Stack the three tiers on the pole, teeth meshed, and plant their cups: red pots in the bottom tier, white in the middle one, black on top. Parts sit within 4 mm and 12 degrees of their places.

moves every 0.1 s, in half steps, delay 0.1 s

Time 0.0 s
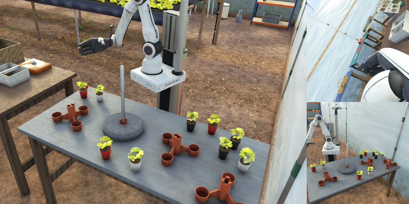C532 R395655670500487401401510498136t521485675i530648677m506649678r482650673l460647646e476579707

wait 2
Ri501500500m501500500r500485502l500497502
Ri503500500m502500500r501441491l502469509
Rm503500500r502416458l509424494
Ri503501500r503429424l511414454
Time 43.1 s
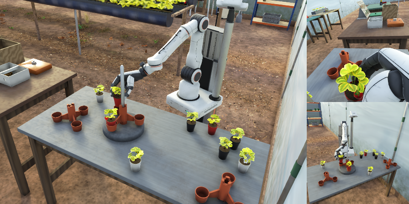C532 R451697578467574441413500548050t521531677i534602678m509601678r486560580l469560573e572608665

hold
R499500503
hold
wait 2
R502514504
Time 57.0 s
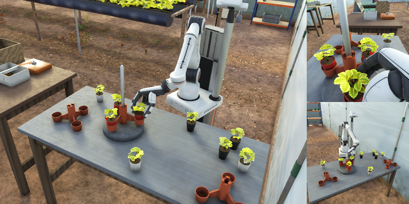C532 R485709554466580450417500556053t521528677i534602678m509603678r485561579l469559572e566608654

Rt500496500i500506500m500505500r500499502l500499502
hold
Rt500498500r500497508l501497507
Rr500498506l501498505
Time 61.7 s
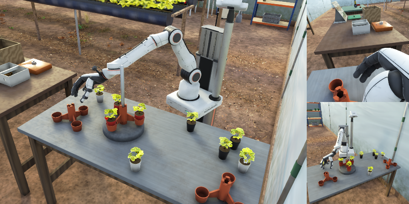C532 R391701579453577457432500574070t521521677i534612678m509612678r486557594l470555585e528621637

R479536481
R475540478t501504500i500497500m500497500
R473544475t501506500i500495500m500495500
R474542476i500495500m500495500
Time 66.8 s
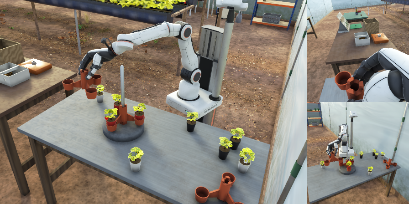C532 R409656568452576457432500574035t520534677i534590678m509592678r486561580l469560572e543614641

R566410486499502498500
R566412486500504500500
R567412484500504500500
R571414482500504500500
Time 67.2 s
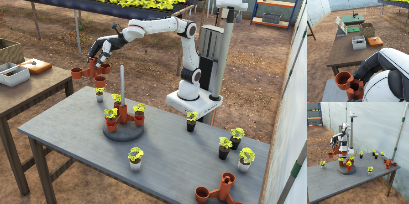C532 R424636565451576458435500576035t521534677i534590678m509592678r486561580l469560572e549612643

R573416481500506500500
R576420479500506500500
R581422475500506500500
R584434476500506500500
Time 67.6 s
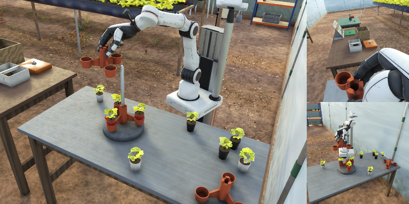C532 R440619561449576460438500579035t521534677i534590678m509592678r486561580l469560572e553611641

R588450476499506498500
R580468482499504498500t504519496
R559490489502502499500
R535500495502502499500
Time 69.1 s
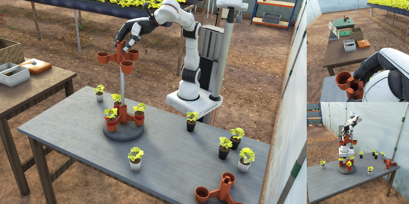C532 R461612557448577463442500581035t522534677i534590678m509591678r486561580l469560572e557611639

R502532505
R502540504
R502552504
R501568502
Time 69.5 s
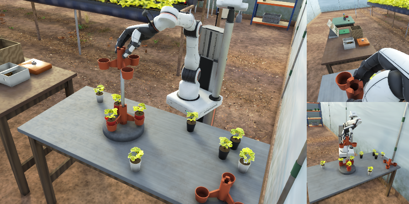C532 R461623557448578463442500581035t522534677i534590678m509591678r486561580l469560572e559610643

R501584502
R501592502
R501596502
R501596502t501519496i498492498
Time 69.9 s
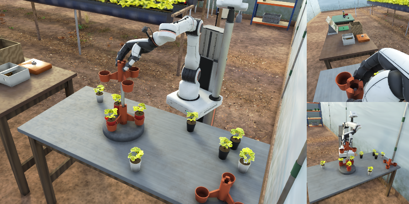C532 R461640557448577463442500581035t523535677i534590678m509591678r486561580l469560572e561609647

R501596502
R500594500
R501588502
R501574502
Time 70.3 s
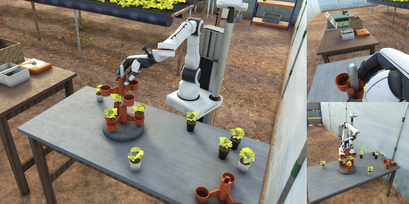C532 R461662556448577463442500581034t522535677i533590678m509592678r486561580l469560572e561609647

R501556502
R501528502
hold
hold
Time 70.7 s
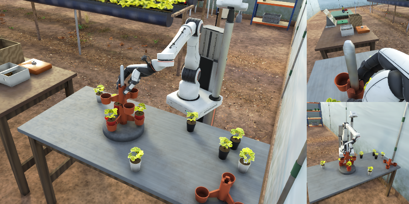C532 R461672556448577464442500581034t522535677i533590678m509592678r486561580l469560572e561609646

hold
R501498502500502500500
R501502502500506500500
R501506502500508500500
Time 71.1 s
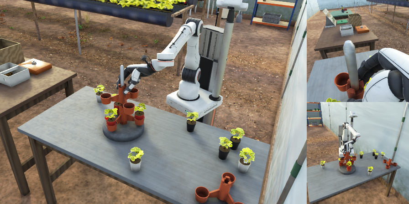C532 R461672556448578464443500582034t522535677i533590678m509592678r486561580l469560572e561609646

R501508502500508500500
R501512502
R501514502
R501508502
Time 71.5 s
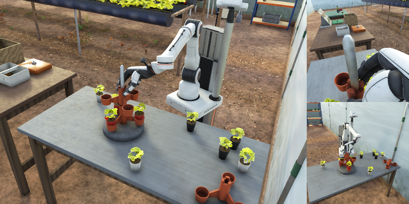C532 R461675556447578467447500585034t522535677i533590678m509592678r486561580l469560572e559610643

hold
R502498504
hold
Rt501514497i499494498m499493497
Rt500505499i500498499m500497499
Rt500499500i500501500m500501500
Rt500499500i500501500
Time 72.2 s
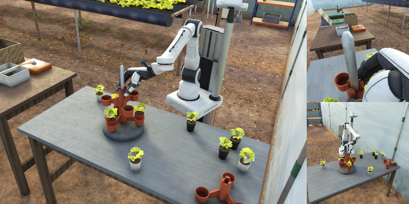C532 R461676556447578467446500584035t522535677i534590678m509592678r486561580l469560572e559610643

Rt500498500i500502500m500502500
Rt500498500i500502500m500502500
Rt500495500i500507500m500508500r500499502l500499502
Rt500494500i500510500m500509500r500498506l500500504
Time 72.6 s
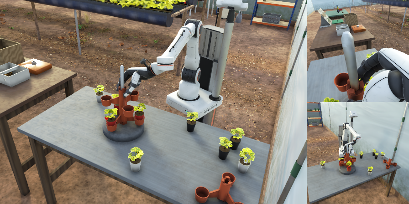C532 R461676556447578467447500585040t522532677i534593678m509595678r486561580l469560572e559610643

Rt500497500r500498505l500498504
Rt500501500r500498509l501497507
Rl501498505
Rr500499506l500500504
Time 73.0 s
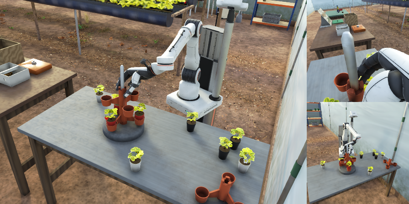C532 R461676556447578467447500584052t522529677i534602678m509603678r486558588l469557579e559610643

Rr500500503l501500502
Rr500500503l501500502
hold
R502496504t500498500i500503500m500502500l500499502
R513486510t500495500i500506500m500505500
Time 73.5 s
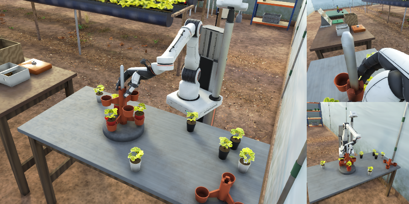C532 R461676556447578467447500584052t522530677i534602678m509603678r486557594l470557583e559610643

R528470518
R545454524l501500501
R559446524500498500500
R571452502500490500500t500493500i500506500m500506500
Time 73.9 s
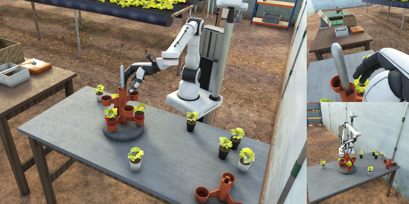C532 R470667560447577466446500584062t522525677i534608678m509608678r486557594l470556584e564608651

R577462472501484497500t500490500i500509500m500509500
R565480443501478497500
R550496419501474497500t500496500
R532512409501474497500
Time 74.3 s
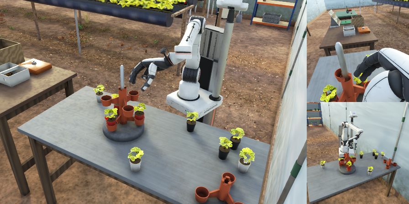C532 R483662552452578460435500576079t521516677i534616678m509616678r486557594l470556585e566608654

R521522403499474498500
R512532403499472498500
R505538408499472498500
R501544412499472498500
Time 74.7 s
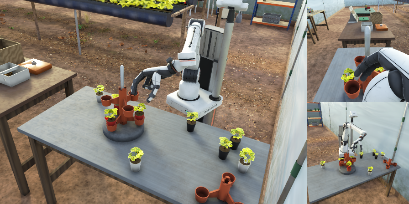C532 R488669527462579452421499561080t521516677i534617678m509617678r486557594l470556585e564610641

R497552414499474498500
R496560417497474499500
R496566421498476501500
R497570425498478501500
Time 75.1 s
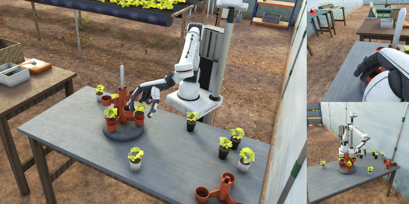C532 R488680511471580447412500547080t521516677i534617678m509617678r486557594l470556585e562613633

R497570429497480499500
R498568435497484499500
R499566439497490499500
R501552452498494501500
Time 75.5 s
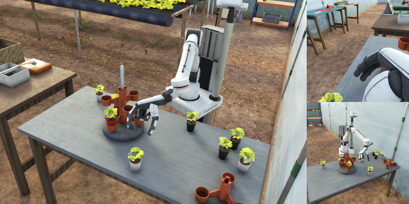C532 R489697493479580444406500535080t521516677i534617678m509617678r486557594l470556585e558620618

R499532468498496501500
R500514485
R498504496
hold
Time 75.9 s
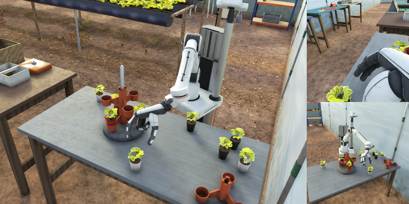C532 R489702488480580443406500533080t521516677i534617678m509617678r486557594l470556585e557623613

hold
R498516495
R494538487
R491554480
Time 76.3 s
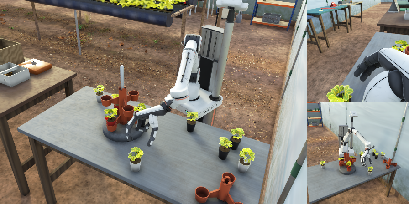C532 R488705487480580443406500533080t521516677i534617678m509617678r486557594l470556585e557624612

R490560476t500504500i500497500m500497500
R487558471t500506500i500495500m500495500
R486554469i500495500m500495500
R489544470t500504500i500495500m500495500
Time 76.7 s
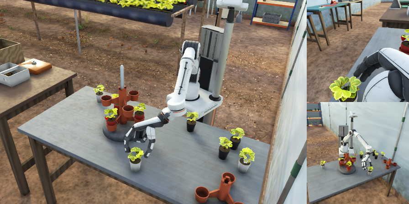C532 R486718480480580443406500533072t521520677i534613678m509613678r486557594l470556585e554631604

R492532477t500501500i500499500m500499500
R495516489t500505499i500497499m500497499r500500497l500500498
Rt500499500i500499500m500499500r500499500l500499500
Rt500503500i500497500m500497500r500500499l500500499
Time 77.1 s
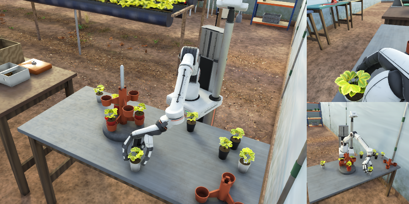C532 R484725476480580443406500533064t522524676i534610678m509610678r486557593l470556584e553637598

Rt500499500i500500501m500500501r500500501l500500501
Rt500502500i500498500m500498500
Rt500504500i500495500m500495500
hold
Rt500504500i500495500m500495500
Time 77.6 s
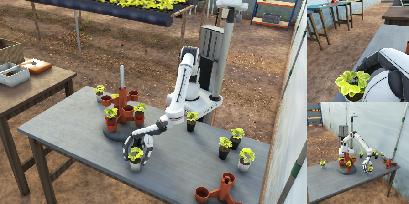C532 R484724476480579443406500533058t522526677i534605678m509606678r486557593l469556584e553637598

Rt500504500i500495500m500495500
Rt500504500i500495500m500495500
Rt500499500i500495500m500495500
Rt500503499i500499499m500499499l501500500
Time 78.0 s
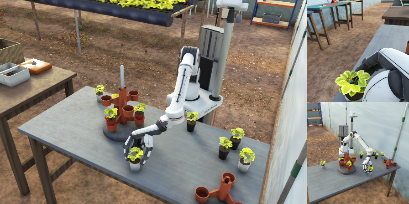C532 R484724476480579443406500533051t522528677i534600678m509600678r486557593l469556584e553637598

Rt500508499i499499500m500498499r500501497l501500498
Rt500512499i499499500r500500496l501501496
Rt500509499i499497500m500497499r500500496
Rt500509499i500494499m500494499r500500496l501501496
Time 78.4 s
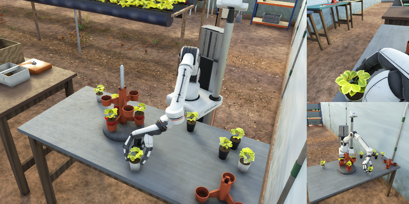C532 R484724476480579443406500533050t521530677i533601678m509601678r486557590l470556581e553637598

Rr500500496l501501497
Rr500501496l501501497
Rr500501496l500501497
R501494502
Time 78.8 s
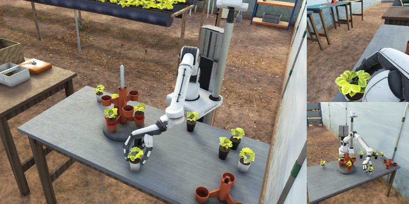C532 R484724476480579443406500533049t521530677i534600678m509600678r486558585l470558577e553637598

R501476502t501509498r500501496l500501497
R497454503
R488428507r499501497l500501497
R474414516500498500500
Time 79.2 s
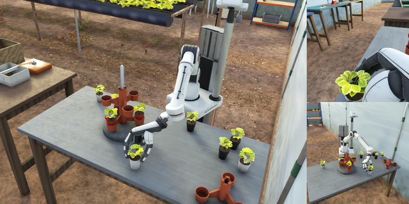C532 R484718476480579443406500533049t521529676i534600678m509600678r486559582l470559574e553635599

R459406525500496500500t501510499r499502498
R448410530500494500500
R438414534500494500500
R434416538500494500500
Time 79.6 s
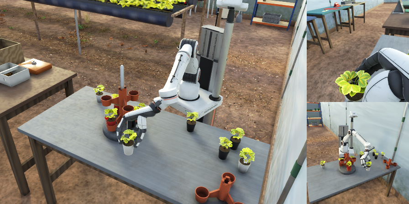C532 R472696482482580442405500530049t521529677i534600678m509600678r485560580l469559572e550628609

R430418540500494500500
R429420542498494501500
R432426543498492501500
R429422547498492501500
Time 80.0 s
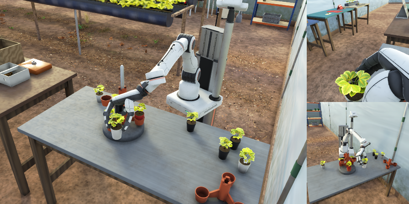C532 R457679491485579441403500524049t521529677i534600678m509600678r485560580l469559572e546624617

R431426548500494500500
R433428551500496500500
R434430558498496501500
R436432563498494501500
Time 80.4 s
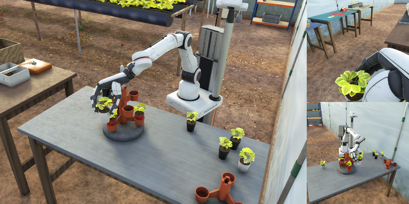C532 R442664502488579440402500520049t521529677i534600678m509600678r485560580l469559572e541622623

R443438573
R449446584500498500500
R464460592
R477474602
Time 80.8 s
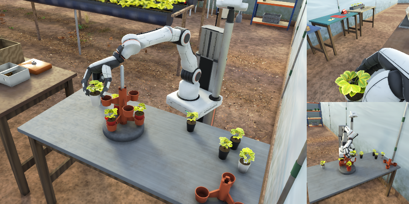C532 R432654516490579440401500517049t521529677i534600678m509600678r485560580l469559572e540619629

R492490606501504502500
R506508609501506502500
R517526602500506500500
R523538597500506500500
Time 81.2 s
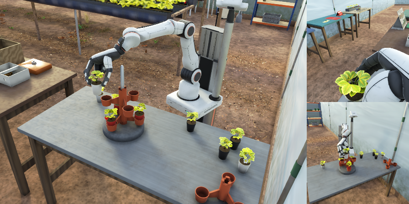C532 R431654542487579440402499520049t521529677i534600678m509600678r485560580l469559572e550611646

R526552589502508499500
R524558575
R517552549502504499500
R511540526
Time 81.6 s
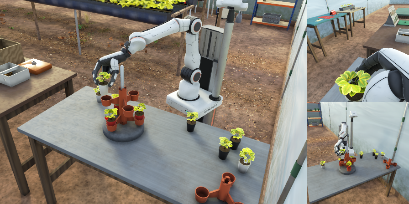C532 R436665557485579440403499524049t521529677i534600678m509600678r485560580l469559572e558608654

R507524510
Rt502510498r500501499
hold
R500496500501500497500
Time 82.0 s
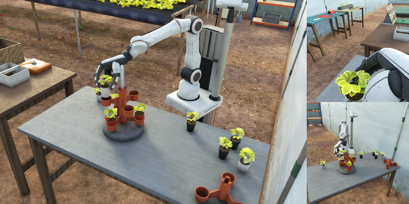C532 R436669559484579441403499525049t522530677i534600678m509600678r486561580l469559572e560608656

hold
R501498502
R503502501
R503514503
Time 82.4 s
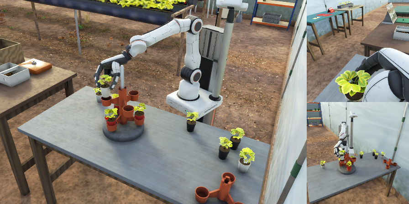C532 R436669559485579441403500525049t522530676i534600678m509600678r486561579l469559572e560608655

R504528505
R504538505
R502540504
R502536504
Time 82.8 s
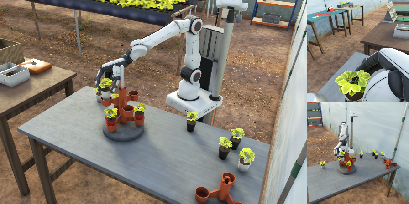C532 R437676560485579441403500525049t522530676i534600678m509600678r486561579l469559572e560608655

R502528504
R501514502
hold
hold
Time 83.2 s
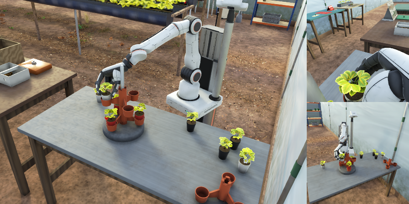C532 R437682560485579441403500525049t522530676i534600678m509600678r486561579l469559572e559608654

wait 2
Rt500505499i499498499m500498499
Rt500501500i500499500m500499500
Rt500499500i500501500m500501500
Rt500499500i500502500m500502500
Rt500498500i500503500m500503500
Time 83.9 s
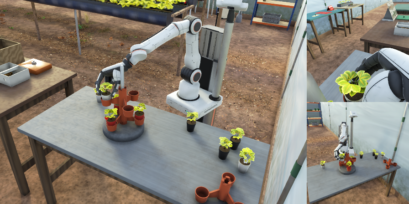C532 R437682560485579441403500525051t522528677i534601678m509600678r486561579l469559572e559608654

Rt500497500i500503500m500503500
Rt500495500i500506500m500507500r500498505l501498504
Rt500498500l500498504
Rt499500500m500504500r500496506l501497508
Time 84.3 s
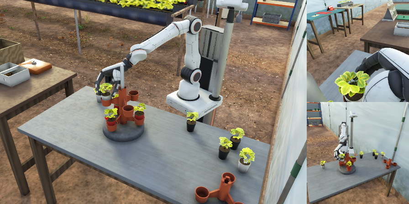C532 R437681560485579441403500525061t522524677i534606678m509607678r486559582l469558574e559608654

Rr500498507l501498506
Rm500499499r500499506l501500505
Rr500500506l500500502
Rr500500503l500500503
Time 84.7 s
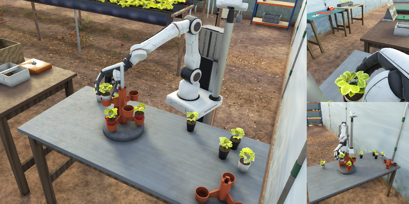C532 R437681560485579441403500525062t521525677i534608678m509609678r486557589l470556581e559608654

Rr500500503
Rl501500502
R505492511t500498500i500502500m500503500
R508480529
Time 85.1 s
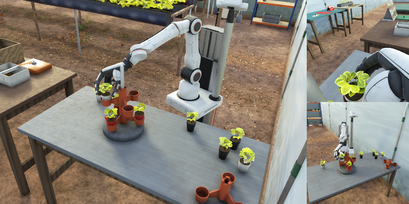C532 R437681560485579441403500525062t521525677i534608678m509608678r486557594l470556584e559608654

R515466550500498500500t500498500
R525456566500496500500
R542452565502490499500t500495500i500505500m500505500
R558452557504482498500t500493500i500507500m500507500
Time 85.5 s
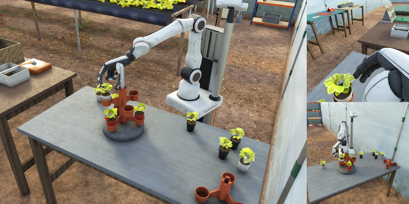C532 R441674571486579441403500523066t521523677i534610678m509611678r486557594l470556584e566608660

R575458541504476498500
R588464522506468499500
R599468502506464499500
R602476483505462498500
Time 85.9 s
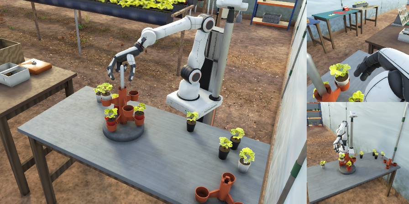C532 R459665579497581442400499503079t521516677i534617678m509617678r486557594l470556584e581609669

R602486468505462498500
R596492455504464498500
R595498447503464497500
R592502442503464497500
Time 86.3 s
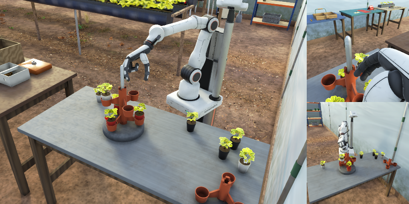C532 R482663572512583446403499477080t521516677i534617678m509617678r486557594l470556584e590611676

R590504436502466499500
R589506434502468499500
R586510432502468499500
R583512431502468499500
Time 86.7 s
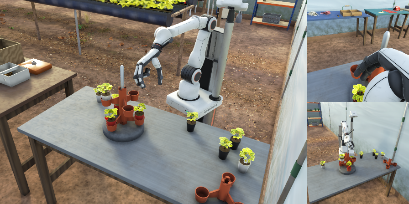C532 R502664558524585453411499454080t521516677i534617678m509617678r486557594l470556584e588611680

R582512429502470499500
R581514427499472498500
R581516427499472498500
R581516427500472500500
